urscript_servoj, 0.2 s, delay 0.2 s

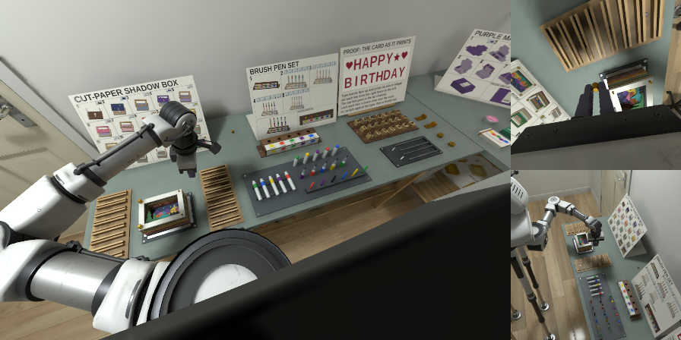R joints -67 90 89 126 -85 -96 40, 637 60 121, 4 13 -99, -99 14 -2, 12. Torso joints 664. Base. Camera 237 -24 638, 54 -19 -82, -33 -94 0
servoj([-1.1766, 1.5683, 1.5571, 2.1948, -1.4773, -1.6771, 0.6951])
rq_move(227)
set_torso([0.664])
set_base([0.000, 0.000, 0.0000])

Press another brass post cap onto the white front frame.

servoj([-1.3447, 1.5493, 1.6020, 2.2262, -1.4348, -1.6511, 0.7140])
rq_move(255)
